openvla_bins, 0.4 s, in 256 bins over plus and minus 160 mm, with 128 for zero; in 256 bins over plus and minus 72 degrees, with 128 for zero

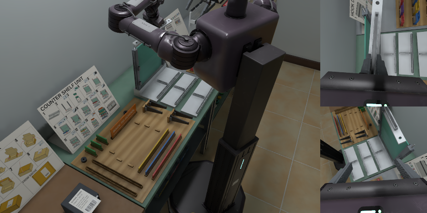R 205 -570 1568, -48 85 22, -67 -51 54, 110. L -31 -448 1509, 6 27 96, 79 57 -21, 12. Base. Camera 1137, 0 -72 -69

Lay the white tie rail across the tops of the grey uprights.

128 128 128 128 128 128 255 116 115 159 134 117 129 0 128 128 128
